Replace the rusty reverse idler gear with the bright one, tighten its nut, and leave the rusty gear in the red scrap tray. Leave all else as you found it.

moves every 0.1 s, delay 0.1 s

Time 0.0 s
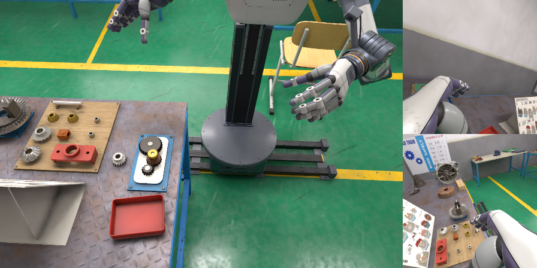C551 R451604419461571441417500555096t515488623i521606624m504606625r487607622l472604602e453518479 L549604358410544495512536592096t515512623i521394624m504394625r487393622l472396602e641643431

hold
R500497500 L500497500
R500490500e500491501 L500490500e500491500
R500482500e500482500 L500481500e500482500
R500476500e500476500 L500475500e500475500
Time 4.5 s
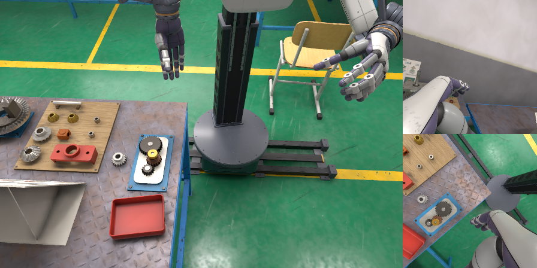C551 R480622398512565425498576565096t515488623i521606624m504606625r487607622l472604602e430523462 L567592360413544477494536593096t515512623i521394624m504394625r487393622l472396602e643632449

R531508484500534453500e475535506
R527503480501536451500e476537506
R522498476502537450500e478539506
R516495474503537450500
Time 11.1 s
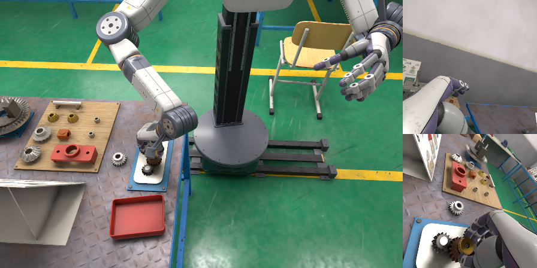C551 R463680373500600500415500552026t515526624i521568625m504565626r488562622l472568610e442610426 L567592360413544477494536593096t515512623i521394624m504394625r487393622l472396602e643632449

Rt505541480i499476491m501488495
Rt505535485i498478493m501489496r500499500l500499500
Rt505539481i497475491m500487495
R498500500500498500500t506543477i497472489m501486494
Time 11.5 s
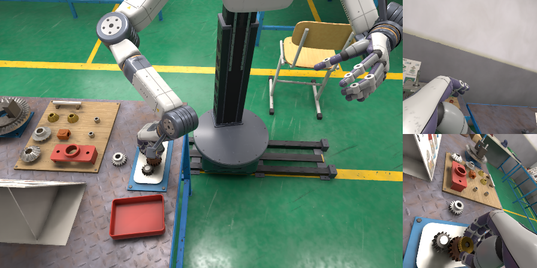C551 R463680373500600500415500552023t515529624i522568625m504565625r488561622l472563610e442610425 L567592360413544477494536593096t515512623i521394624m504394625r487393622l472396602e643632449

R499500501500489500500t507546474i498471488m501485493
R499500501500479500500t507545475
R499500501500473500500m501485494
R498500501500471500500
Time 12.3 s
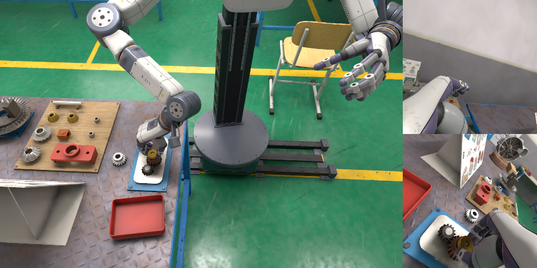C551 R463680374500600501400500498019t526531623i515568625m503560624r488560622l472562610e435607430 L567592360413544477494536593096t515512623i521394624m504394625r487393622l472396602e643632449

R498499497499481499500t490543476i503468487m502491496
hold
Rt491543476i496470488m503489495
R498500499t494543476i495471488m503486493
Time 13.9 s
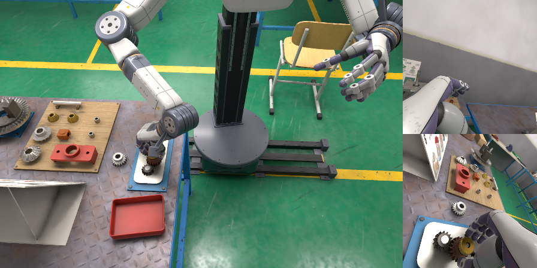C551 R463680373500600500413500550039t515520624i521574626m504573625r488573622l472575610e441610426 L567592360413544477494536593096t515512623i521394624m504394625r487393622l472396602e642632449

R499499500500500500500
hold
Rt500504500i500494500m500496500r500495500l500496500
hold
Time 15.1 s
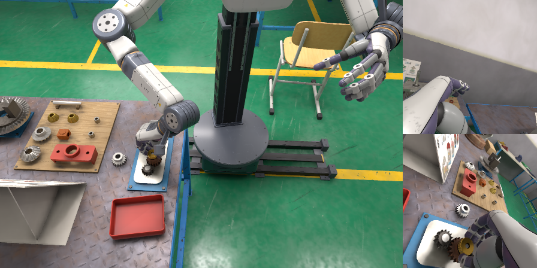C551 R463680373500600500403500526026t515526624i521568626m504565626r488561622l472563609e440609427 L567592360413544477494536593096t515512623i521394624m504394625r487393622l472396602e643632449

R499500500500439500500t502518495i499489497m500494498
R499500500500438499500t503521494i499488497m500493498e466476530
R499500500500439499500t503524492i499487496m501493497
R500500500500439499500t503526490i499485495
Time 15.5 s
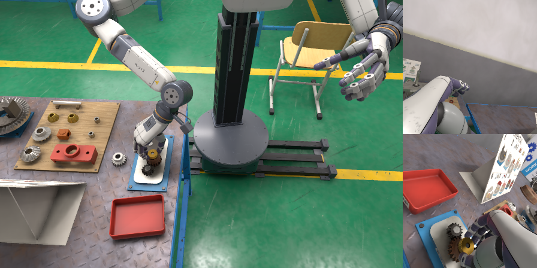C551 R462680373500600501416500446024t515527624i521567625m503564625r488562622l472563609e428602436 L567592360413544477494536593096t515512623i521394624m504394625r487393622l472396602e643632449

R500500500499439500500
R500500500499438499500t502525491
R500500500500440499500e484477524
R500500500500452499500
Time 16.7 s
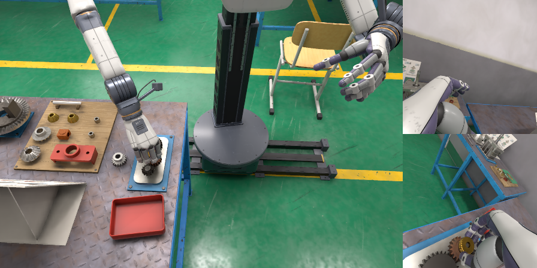C551 R462680373500600500556500417024t515528624i521568625m504566625r488562622l472563609e415584451 L567592360413544477494536593096t515512623i521394624m504394625r487393622l472396602e643632449

R501500500500478500500
R501500500501475500500e503513498
R501500500501467500500
R501500500500459500500
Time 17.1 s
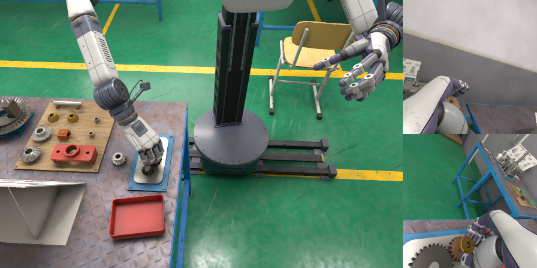C551 R462680373500600500579500439024t515528624i521568625m504566625r488562622l472563609e416587449 L567592360413544477494536593096t515512623i521394624m504394625r487393622l472396602e643632449

R501500500500450500500
R501500500500443500500
R501500501500439500500e531516458
R501500501500438500500
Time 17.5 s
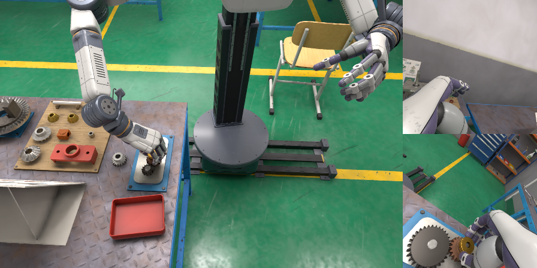C551 R462680372500600500600500502024t515528624i521568625m504566625r488562622l472563609e422594441 L567592360413544477494536593096t515512623i521394624m504394625r487393622l472396602e642632449

R501500501500438501500
R501500501501438501500e540506461
R500500501501437502500
R500499501500437502500
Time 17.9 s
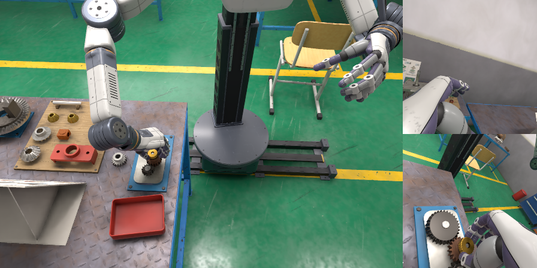C551 R462680372502600499567499574024t515527624i521567625m504565624r488562622l472563609e436598425 L567592360413544477494536593096t515512623i521394624m504394625r487393622l472396602e642632449

R500499501500437502500e524495480
R499499501500438502500t500525492
R499499501500452502500
R499499500500474501500
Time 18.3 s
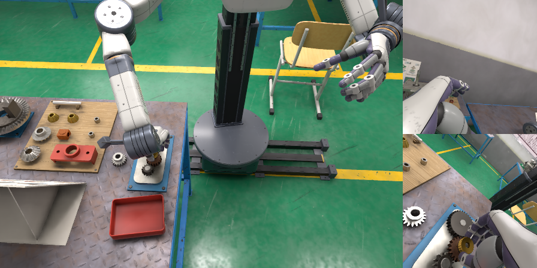C551 R463679372501600500491500600024t516527624i521567625m504565624r488562622l472563609e446597417 L567592360413544477494536593096t515512623i521394624m504394625r487393622l472396602e643632449

hold
hold
hold
Rt500518495i500489498m500496499
Rt500505499i500497500m500499500
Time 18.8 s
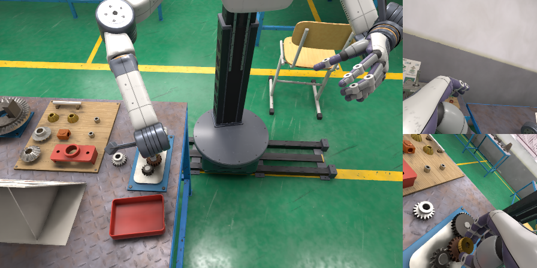C551 R463679373501600501478500597024t515527624i521567625m504565624r488562622l472563609e447597416 L567592360413544477494536593096t515512623i521394624m504394625r487393622l472396602e642632449

R499500500499503501500t500499500i500501500m500501500r500501500l500501500
R499500500499509501500t500497500i499503500m500503500r500504500l500504500
R498500500500528501500t500494500i500505500m500506500r500507500l500507500e498501502
R498500499500547501500t500494500i500506500m500506500r500511500l500511500
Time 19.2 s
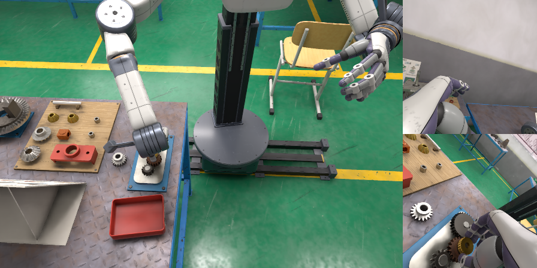C551 R463679373501600500485500599030t515524624i521570625m504567625r488564622l472566609e446597416 L567592360413544477494536593096t515512623i521394624m504394625r487393622l472396602e643632449

R498500499500560501500t500497500i500502500r500508500
R499501500500562500500m500502500
R498500501500562500500t500501500e467499528
R499500501499562500500
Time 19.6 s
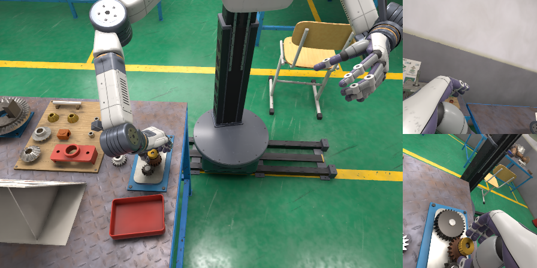C551 R462680372500600501559500581038t515520624i521573625m504572625r488573622l472576609e441599421 L567592360413544477494536593096t515512623i521394624m504394625r487393622l472396602e643632449

R499499500499563500500
R499499500499563500500e460488544
R499499500499562500500
R500499501499561500500
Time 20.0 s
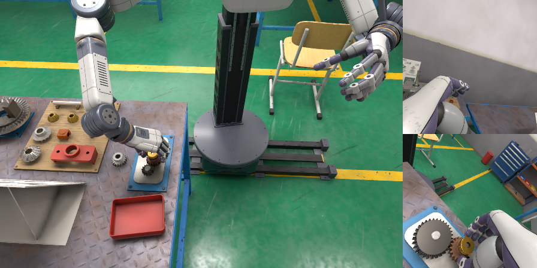C551 R462680372499600501599501510037t515521624i521573625m504572625r488574622l472576609e427597435 L567592360413544477494536593096t515512623i521394624m504394625r487393622l472396602e643632449

R500499501499553499500
R500500501499546499500e483480526
R500500501499540500500e489478515
R501500500499533500500
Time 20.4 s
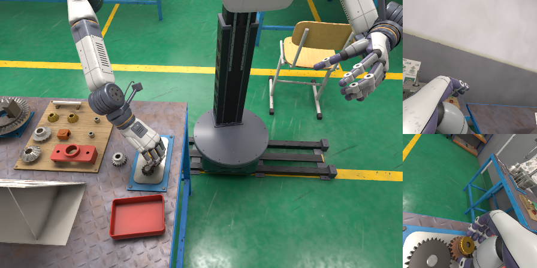C551 R462680373500600501583501444037t515521624i521573625m504572625r488574622l472576609e417590448 L567592360413544477494536593096t515512623i521394624m504394625r487393622l472396602e643632449

R501499500499526500500e497486502
R501500501500521500500
R500499501500520500500
R501500501500520500500
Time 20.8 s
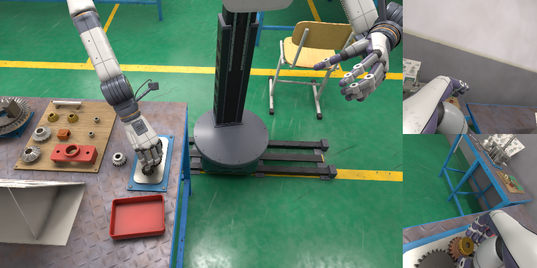C551 R462679373500600501556501417037t515521624i521573625m504572625r488574622l472576609e415583450 L567592360413544477494536593096t515512623i521394624m504394625r487393622l472396602e642632449

R501500500500520500500
R501500500500522500500
R500500500500526500500
R500500499499529500500
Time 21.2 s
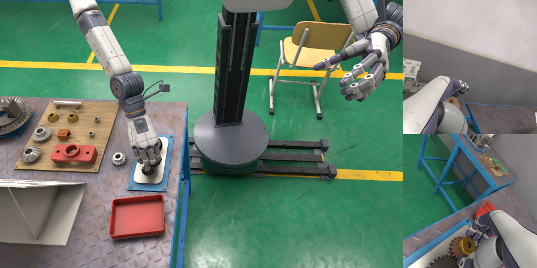C551 R463679373500600501535501406037t515521624i521573625m504572625r488574622l472576609e415584451 L567592360413544477494536593096t515512623i521394624m504394625r487393622l472396602e642632449

R499500499499530500500
R500500499499536500500
R501500499500547500500e510512482
R501500499500557500500
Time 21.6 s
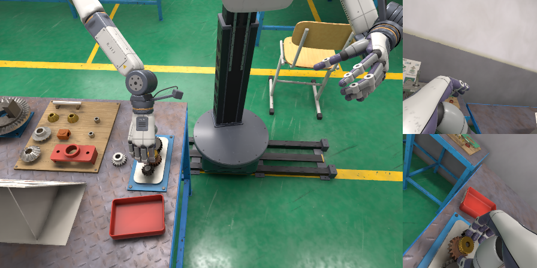C551 R462680373500600500490500400037t515521624i521573625m504572625r488574622l472576609e416587451 L567592360413544477494536593096t515512623i521394624m504394625r487393622l472396602e642632449

R501500498500561501500
R501500499500562501500
R501501500501562500500e531520462
R500500500501563500500
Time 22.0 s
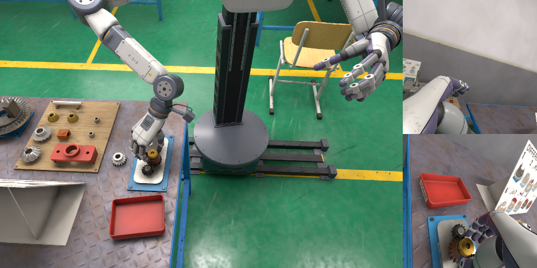C551 R462679372500600499421500438037t515521624i521573625m504572625r488574622l472576609e423595440 L567592360413544477494536593096t515512623i521394624m504394625r487393622l472396602e642632449

R500500500501563500500
R501501501501563500500
R501501500502562500500e531517477
R501500500502552500500
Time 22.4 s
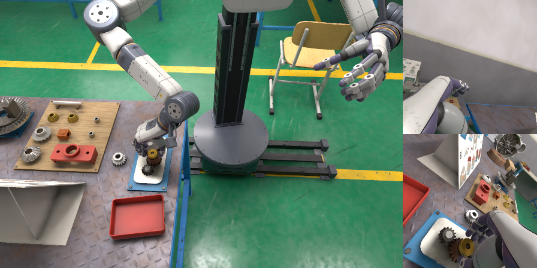C551 R462679372500600499401501517037t515521624i521573625m504572625r488574622l472576609e435603428 L567592360413544477494536593096t515512623i521394624m504394625r487393622l472396602e642632449

R501499500501531500500
hold
hold
hold
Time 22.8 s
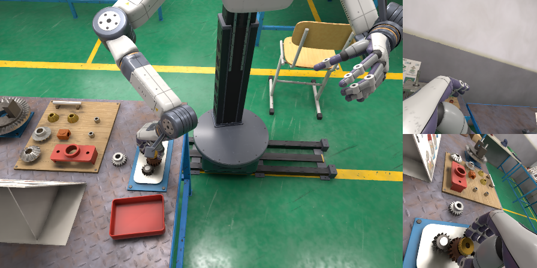C551 R463679373500600500415500552037t515521624i521573625m504572625r488574622l472576609e441606424 L567592360413544477494536593096t515512623i521394624m504394625r487393622l472396602e642632449

Rt500505500i500495500m500496500r500495500l500496500
R500501499
Ri500494500m500496500r500494500l500495500
R500500500500498500500t499504500i500494500m500496500r500494500l500495500
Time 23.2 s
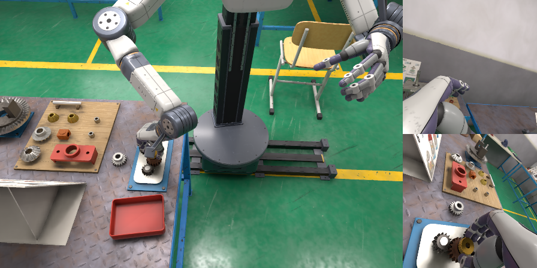C551 R462679373500600500415500552029t515525624i521569626m504569625r488568622l472572609e441606424 L567592360413544477494536593096t515512623i521394624m504394625r487393622l472396602e642632449

R500500500500494500500t500499500i500499500m500496500r500494500l500495500
R500500500500486500500m500496500r500494500l501494500
R500500500500468500500t500501500i500497499m500501500l501494500
R500500500500451500500t500512497i500491498m500498499
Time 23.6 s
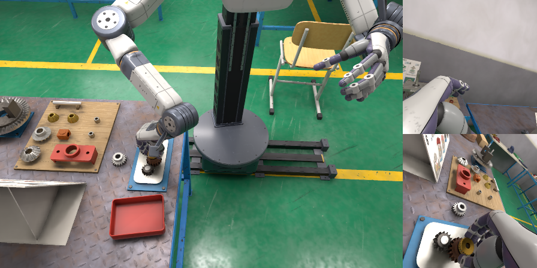C551 R462679373500600500409500541028t515524624i521568626m504565625r488562622l472565609e440606424 L567592360413544477494536593096t515512623i521394624m504394625r487393622l472396602e642632449

R500500500500441500500t501521494i500486496m500496498e473482519
R500500500500439500500t501523493i500485496m500494498
R500500500500439500500t502525492i499484495m501493498
R500500500500439500500t502527491i499483495
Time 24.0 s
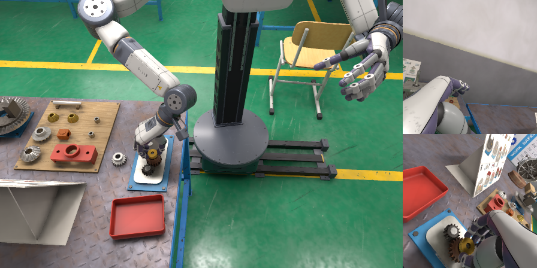C551 R463680372500600500406500465024t515527624i521566626m504566625r488561622l473562609e431600431 L567592360413544477494536593096t515512623i521394624m504394625r487393622l472396602e643632449

R499500501500439499500e470476535
R499500501500438499500m500493497
R499500500500439499500
R499500500500441499500
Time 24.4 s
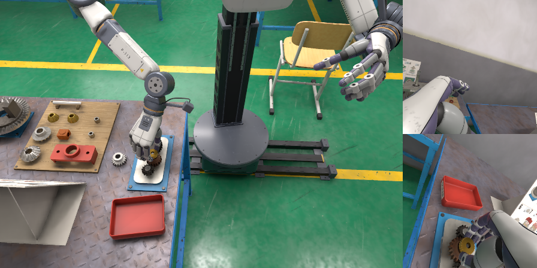C551 R463679373500600501463500407024t515528624i521567626m504566625r488561622l473562609e420591444 L567592360413544477494536593096t515512623i521394624m504394625r487393622l472396602e642632449

R499500500500453499500e490484516
R499500500499466499500
R499500500500474499500
R499500500500475499500
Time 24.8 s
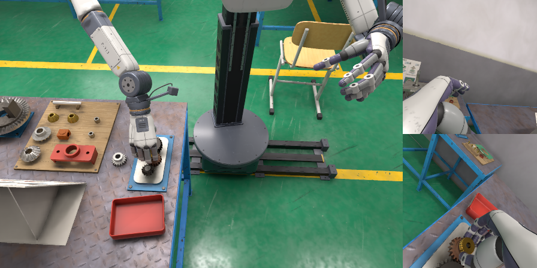C551 R463679373500600500521500402024t515528624i521567626m503566625r488561622l473562609e415586451 L567592360413544477494536593096t515512623i521394624m504394625r487393622l472396602e642632449

R500500500500476500500
R500500500500478500500
R499500500500479500500
R499500500500480500500
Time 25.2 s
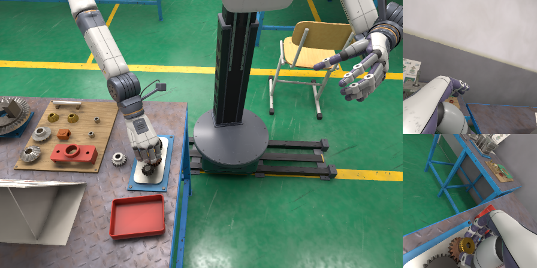C551 R462679373500600500550500413024t515528624i521567626m503566625r488561622l473562609e415583450 L567592360413544477494536593096t515512623i521394624m504394625r487393622l472396602e642632449

R500500500500481500500
R500500499500481500500
R500500499500481500500
R500500499500475500500e503515498
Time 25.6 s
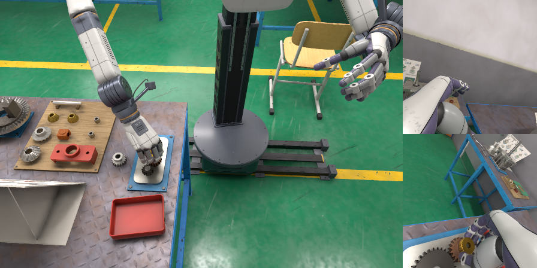C551 R462679373500600500570500429024t516528624i521567626m503566625r488561622l473562609e416584449 L567592360413544477494536593096t515512623i521394624m504394625r487393622l472396602e642632449

R500500500500465500500t502525491i499481494
R500500500500456500500
R500500499500447500500
R500500499500442500500
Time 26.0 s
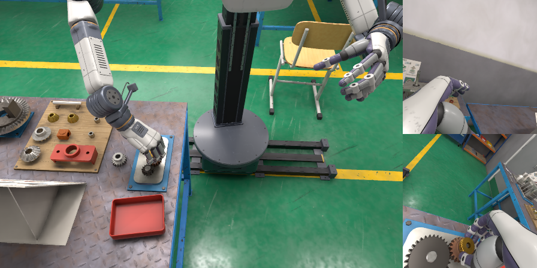C551 R462679373500600500595500469024t516528624i521567626m503566625r488561622l473562609e418590446 L567592360413544477494536593096t515512623i521394624m504394625r487393622l472396602e642632449

R500500500500439500500
R500500500500438500500
R500500500500438501500e539509457
R501500500500438501500
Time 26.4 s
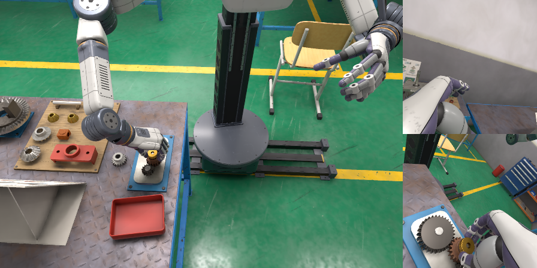C551 R462679373501600499588499547024t516528624i521567626m503566625r488561622l473562609e429596431 L567592360413544477494536593096t515512623i521394624m504394625r487393622l472396602e642632449

R501500500500437502500
R501500500501437502500e533495472
R500499500500438502500
R500499500500441501500
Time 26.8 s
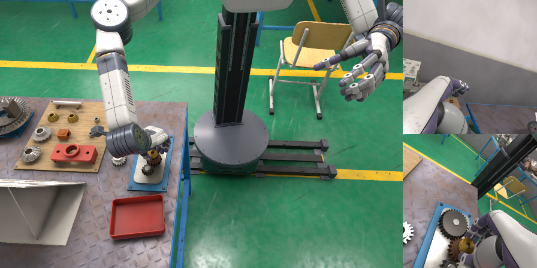C551 R462679373501600500525500597024t516527624i521567626m503565624r488561622l473562609e443597419 L567592360413544477494536593096t515512623i521394624m504394625r487393622l472396602e642632449

R500500500500458501500
Re504495496
hold
R500500500500499501500
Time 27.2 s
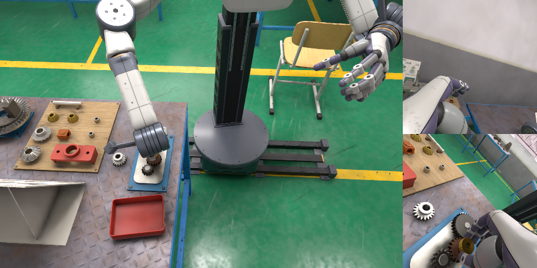C551 R462679373501600500478500598024t517527624i521567626m504565624r488561622l473562609e447595415 L567592360413544477494536593096t515512623i521394624m504394625r487393622l472396602e642632449

hold
hold
Rt500515496i500490497m501497499
R500500500499501500500t500501500i500499500m500499500
R500500500500503500500t500498500i500502500m500502500r500502500l500502500
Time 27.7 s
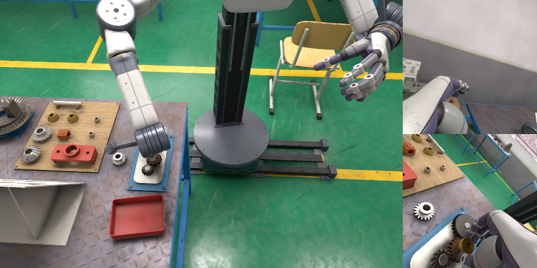C551 R462679372500600500478500597025t517527624i521567626m504565625r488561622l473562609e447594415 L567592360413544477494536593096t515512623i521394624m504394625r487393622l472396602e642632449

R500500500500509500500t500496500i500504500m500504500r500505500l500505500
R500500500500527500500t500494500i500506500m500507500r500511500l500510500
R499500500500547500500t499495499i500505499m500505500r500511500l500510500
R498500500500559500500t499498500i500502499l500508500e483505514
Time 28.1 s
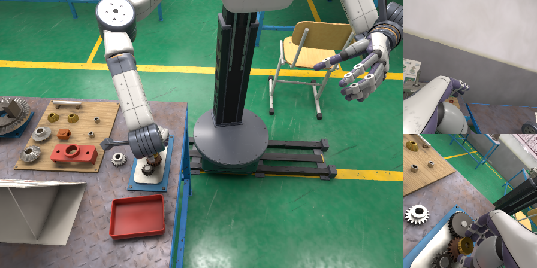C551 R463679373500600500501500600036t516521624i521572626m504571625r488569622l473570610e447595415 L567592360413544477494536593096t515512623i521394624m504394625r487393622l472396602e642632449

R499500500500562500500
R499500500500563500500
R500500501500563500500e462496534
R499500501499563500500
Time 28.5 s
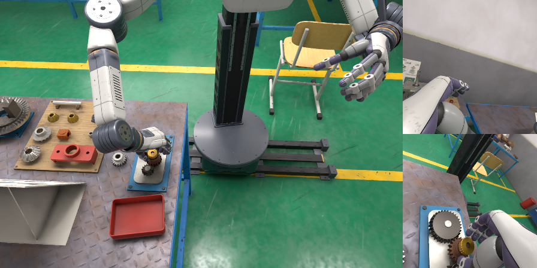C551 R462679372500600501574500567038t516520624i521573625m504572625r488574622l473575610e438597422 L567592360413544477494536593096t515512623i521394624m504394625r487393622l472396602e642632449

R500499501499563500500
R500499501499562499500e463484546
R500499501499561499500
R500499501499554499500
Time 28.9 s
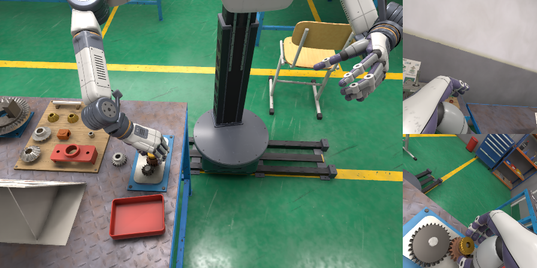C551 R462679373499600501600501490038t516520624i521573625m504572625r488574622l473575610e424593438 L567592360413544477494536593096t515512623i521394624m504394625r487393622l472396602e643632449

R501500501499547500500e484484525
R501500500499540500500e490480514
R501500500499533500500
R501499500499525499500e497484502
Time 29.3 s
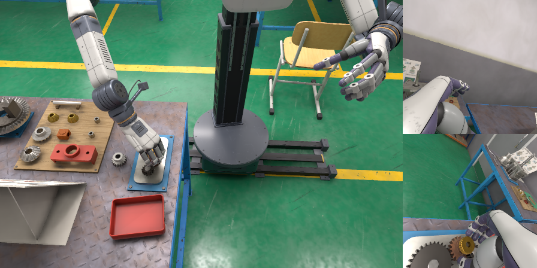C551 R462679373499600500575501434038t516520624i521573625m504572625r488574622l473575610e417586448 L567592360413544477494536593096t515512623i521394624m504394625r487393622l472396602e642632449

R501500501500520500500
R500500500500518500500
R501500501500518500500
R501500501500518500500
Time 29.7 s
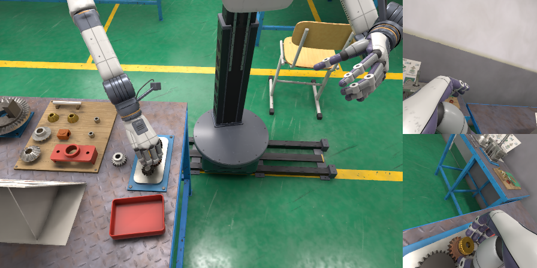C551 R462679373500600500555500417038t516520624i521573625m504572625r488574622l473575610e416581448 L567592360413544477494536593096t515512623i521394624m504394625r487393622l472396602e642632449

R500500501500520500500
R500500500500524500500
R500500499500528500500
R500500498499530500500
